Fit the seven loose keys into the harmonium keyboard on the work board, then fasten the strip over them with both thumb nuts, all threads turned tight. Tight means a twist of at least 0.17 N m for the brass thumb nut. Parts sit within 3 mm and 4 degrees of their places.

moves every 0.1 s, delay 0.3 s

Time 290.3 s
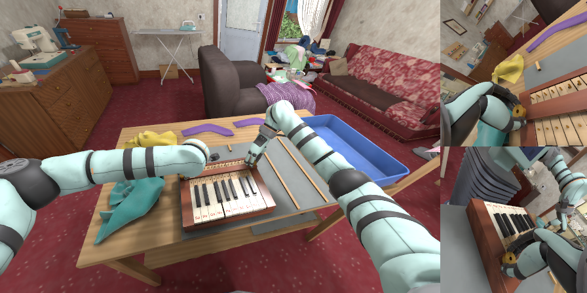C543 R538615350500600500420500440020t513523604i520555605m505556606e586583304 L473615335500600500566500425019t513477605i520445605m506445605e421562287 E488533

R498498498500533501500t505527488i498487496m500488495 L499499499500555499500t502478492i499513496m500508497
R499498497500534500500e512515482 L499499499500555499500t503475490i498514495m500509496
R499498497500534500500t506528487i498486495m499486494 L499499499500555499500
R498498498501533500500t506527489i499486496m499487495 L499499499500555499500t503477491i498513496m500508497
R498498498501533500500t506524490i499487496m499488495 L500499499500555499500t502479492i499512496
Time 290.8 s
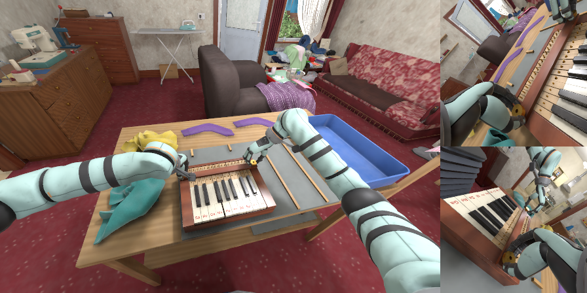C543 R538615350500600500400500493016t511526603i520554604m505554604e594591295 L473615335499600499482499402016t512475604i520446605m505447604e404568278 E488533

R498498497500534501500t505522491i498489497m500490496 L500499499500554499500t502481494i499512497m500507498
R498498497500534501500t504519493i498491497m500492497e503509490 L500499499500554499500t502483494i498511497m500507498
R498498497500533500500t504516495i498493498m500494498 L500499499499555499500t502484495i498510497m500506498
R498498498500533500500t504513496i499494498 L500499498499556499500t501487496i499509498m500505498
R498498498500534500500t504512497m500494498e493506499 L501498498499555499500t501488497i499508498
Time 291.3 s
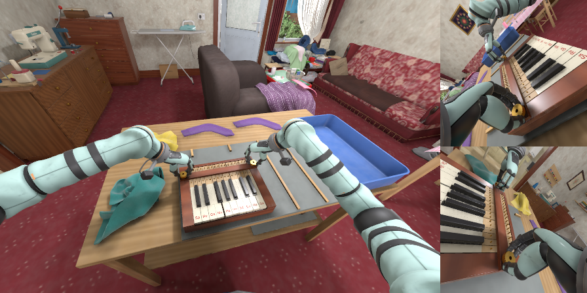C543 R538615350500600500416500555016t512525604i520554605m505554605e601596286 L473615335498600500406499466016t513474604i521445605m505447604e400568275 E488533

R497498498500534500500t504511497m500495498 L501498497499555500500t501489497m500504499
R497498497500533500500t504513496m500494498 L500498497500555501500t501490497m500503499
R497498497501531500500t504515495i498493498 L500498497500552501500t501490497i499506498
R497498498501520500500t504518494i498491498m500492497 L500498497500532501500t501491497
R497497498500507499500t504520493i498490497m500491496 Lt501490497
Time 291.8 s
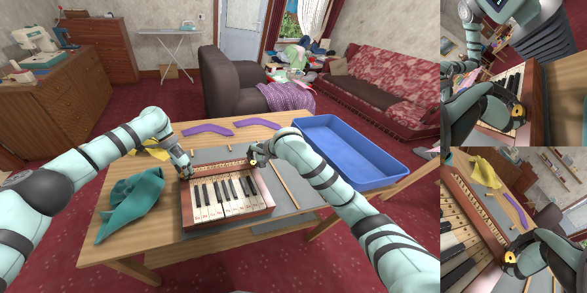C543 R538616350500600500466500594017t512524604i520554605m505554605e599600284 L473615335501600500424501565017t512476604i520446605m505447604e422568286 E488533

Rt505521492i499489497m500490496 L499498497500502501500t501487497i499508498m500504499
Lt501483495i499509497m500505498
R498498498t505519493i499490497m500491496 Lt501481494i498510497m499506497
Rt505518494 Lt501482494i498510497
Rt504516494i498491497m500492497 Lt501484495m500505498
